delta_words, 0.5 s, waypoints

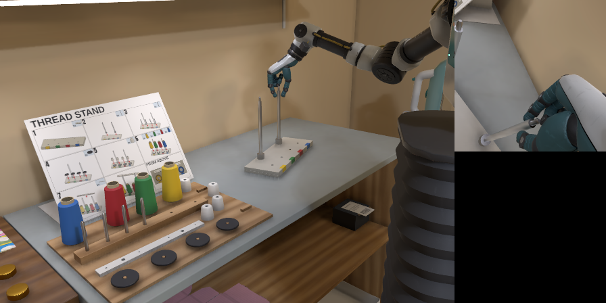R 172 310 1452, 1 100 0, -99 1 14, 4, tips 15 33 125, 16 60 126, 6 43 74, -10 40 66, -21 39 59. Base. Camera 523, -2 34 94, 100 5 0

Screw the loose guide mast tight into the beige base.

R left 3 ccw 21 close 4t500510498i501488497m500500498r500500498l500500499 B500500500
